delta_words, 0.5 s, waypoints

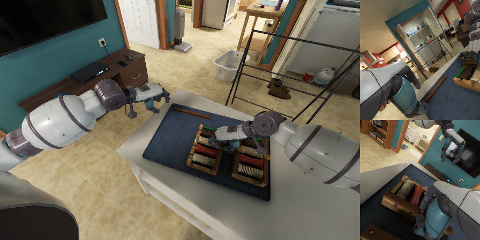R 191 644 377, -3 100 1, -92 -3 38, 4, tips 24 41 133, 27 74 136, 8 56 78. L -85 510 529, 27 92 27, -67 38 -64, 26, tips 21 -26 154, 22 -90 155, 9 -54 93. Camera 1472, 0 76 65, 100 0 0

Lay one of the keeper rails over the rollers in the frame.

R down 1 tipaway 0 open 2t500497500i500501500m500499501 L right 0 open 1t500500500i500500500m500500500
